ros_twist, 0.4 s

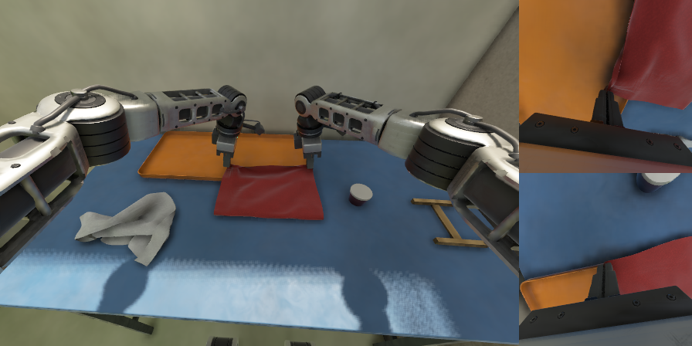R 587 -137 44, 2 -17 -98, -100 2 -2, 2. L 584 129 43, 2 17 -99, -100 1 -2, 2. Base. Camera 121 4 465, 70 3 -71, 4 -100 0

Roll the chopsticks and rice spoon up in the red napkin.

right_twist: {linear: {x: 0.002, y: 0.002, z: 0.000}, angular: {x: 0.00, y: -0.01, z: 0.00}}
right_gripper: {position: 0.000}
left_twist: {linear: {x: 0.001, y: 0.001, z: 0.000}, angular: {x: 0.00, y: 0.00, z: 0.00}}
left_gripper: {position: 0.000}
cmd_vel: {linear: {x: 0.000, y: 0.000}, angular: {z: 0.000}}
